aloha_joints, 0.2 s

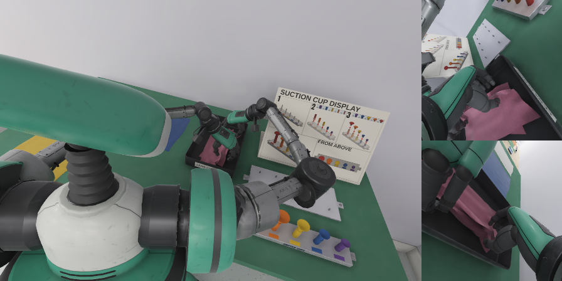R joints 89 71 -72 84 112 -65 -67, 587 -354 33, 21 -7 -98, 35 94 1, 35, tips 15 22 124, 21 72 125, 4 72 125, -13 71 121, -28 74 109. L joints 102 -15 -88 61 102 -56 -42, 440 -300 33, 17 -5 -98, 34 94 1, 34, tips 15 -22 125, 21 -72 125, 4 -71 125, -13 -72 121, -28 -74 109. Torso joints 161. Base. Camera -124 -155 619, 74 -11 -67, -4 -99 11
[1.779, -0.270, -1.538, 1.062, 1.788, -0.982, -0.728, 0.36, 0.015, -0.022, 0.125, 0.021, -0.072, 0.125, 0.004, -0.071, 0.125, -0.013, -0.072, 0.121, -0.028, -0.074, 0.109, 1.549, 1.235, -1.254, 1.474, 1.959, -1.126, -1.164, 0.36, 0.015, 0.022, 0.124, 0.021, 0.072, 0.125, 0.004, 0.072, 0.125, -0.013, 0.071, 0.121, -0.028, 0.074, 0.109, 0.161, 0.000, 0.000, 0.000]

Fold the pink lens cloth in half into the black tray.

[1.775, -0.279, -1.535, 1.051, 1.787, -0.979, -0.737, 0.36, 0.015, -0.022, 0.125, 0.021, -0.071, 0.126, 0.004, -0.071, 0.125, -0.013, -0.072, 0.121, -0.027, -0.073, 0.110, 1.548, 1.238, -1.252, 1.469, 1.962, -1.130, -1.172, 0.36, 0.015, 0.022, 0.124, 0.021, 0.072, 0.125, 0.004, 0.072, 0.125, -0.013, 0.072, 0.122, -0.028, 0.073, 0.109, 0.161, 0.000, 0.000, 0.000]
